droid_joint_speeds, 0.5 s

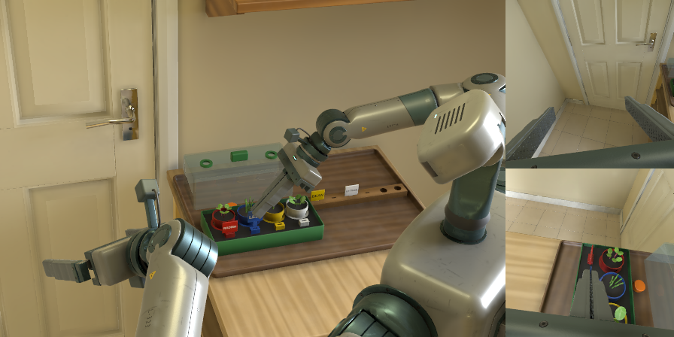R joints 85 68 -100 114 -89 38 -12, 609 -277 101, 38 52 -76, 80 -59 0, 2. L joints 17 103 19 144 83 -60 -130, 483 345 441, 82 -18 -54, -25 -97 -6, 128. Torso joints 719. Base. Camera -250 1006 1248, 47 -69 -56, -81 -59 5

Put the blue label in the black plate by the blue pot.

[-0.05, -0.01, -0.01, -0.02, -0.03, -0.05, 0.00, 0.98, 0.00, 0.00, 0.00, 0.00, 0.00, 0.00, 0.00, 0.00, 0.000, 0.000, 0.000, 0.000]
